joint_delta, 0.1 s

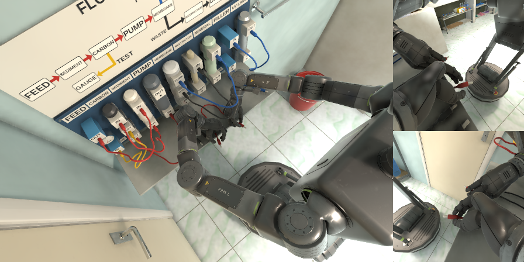R joints 47 10 -51 59 -96 89 125, 404 -8 7, -43 -5 -90, -12 99 0, 6, tips 14 35 125, 25 55 126, 6 57 125, -10 43 56, -22 42 51. L joints 62 22 -82 54 -68 89 105, 410 125 7, -42 15 -89, 33 95 0, 24, tips 15 -27 125, 23 -66 126, 7 -66 125, -10 -40 66, -21 -39 60. Torso joints 379. Base. Camera 151 337 972, 35 -16 -92, -64 -76 -11

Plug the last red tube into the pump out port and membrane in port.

R500500500500500500500494t502514496i498493497m500494497r500499500l501499500 L500500500500501499501491t500494500i500506500m500504501r500500500l500500500 B500500500
